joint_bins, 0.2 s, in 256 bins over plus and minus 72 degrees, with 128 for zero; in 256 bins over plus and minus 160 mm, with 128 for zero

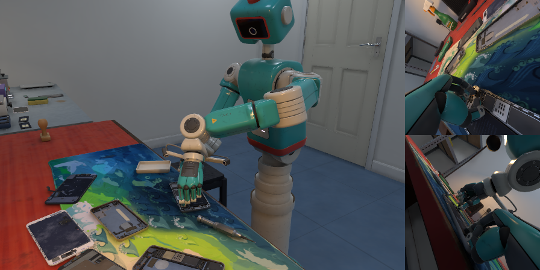R joints 43 -1 -56 85 -13 -32 40, 426 140 762, 53 41 -74, 58 45 67, 0, tips 14 30 53, 11 34 83, 4 29 49, -6 27 43, -15 25 40. L joints 101 37 -107 76 56 -77 98, 479 217 762, 0 1 -100, -64 -77 0, 2, tips 11 -22 72, 12 -40 73, 5 -29 48, -6 -27 43, -14 -26 39. Torso joints 208. Camera 745 728 1108, -49 -81 -31, -85 52 -1

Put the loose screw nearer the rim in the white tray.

128 128 128 128 128 128 128 0 128 128 128 128 128 128 128 128 128 128 128 128 128 128 128 128 128 128 128 128 128 128 7 128 128 128 128 128 128 128 128 128 128 128 128 128 128 128 128
